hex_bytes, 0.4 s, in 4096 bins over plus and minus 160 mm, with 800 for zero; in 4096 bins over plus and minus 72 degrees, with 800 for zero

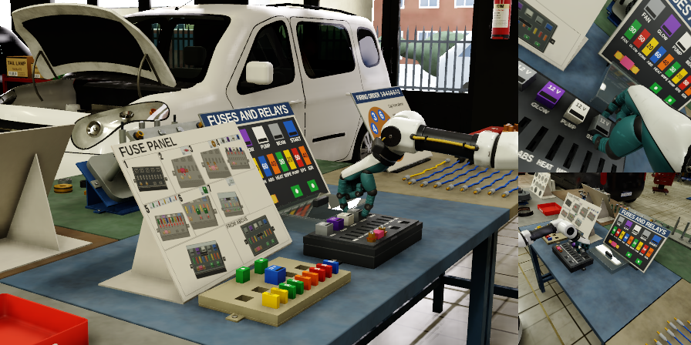R 223 391 1570, 0 100 0, -83 0 55, 17, tips 15 25 124, 15 69 125, 7 45 63, -10 43 56, -22 41 51. Base. Camera 457, 0 19 98, 100 -1 0

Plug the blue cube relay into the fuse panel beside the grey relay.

ABA7B96A6800800800C208007EE8067FF81A8008007F886A8057E884E8047EB829800800800
